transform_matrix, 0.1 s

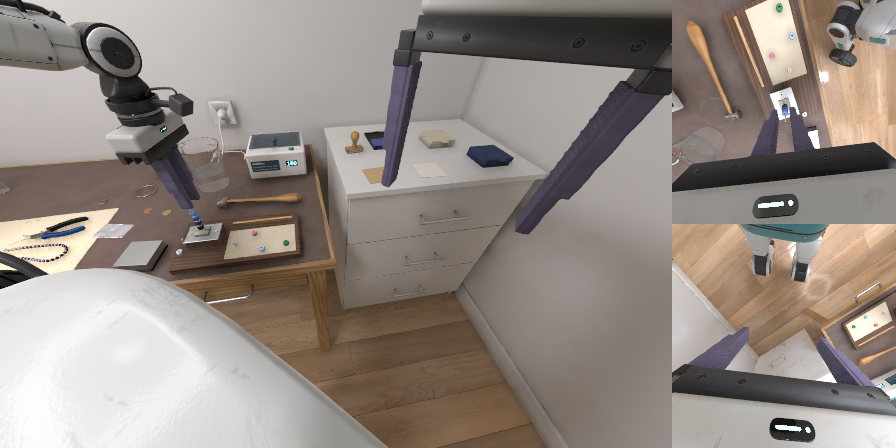R 369 51 309, 0 0 -100, 0 100 0, 128. L 287 533 148, 0 0 -100, -84 -54 0, 21. Camera 139 46 450, 60 40 -69, 55 -83 0
right matrix: -1.000 0.001 0.000 0.369 0.001 1.000 0.002 0.051 0.000 0.002 -1.000 0.309; gripper: 0.128
left matrix: 0.540 -0.842 -0.003 0.287 -0.842 -0.540 0.004 0.533 -0.005 0.001 -1.000 0.148; gripper: 0.021

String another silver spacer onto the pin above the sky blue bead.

left matrix: 0.528 -0.849 -0.003 0.291 -0.849 -0.528 0.004 0.519 -0.005 0.000 -1.000 0.170
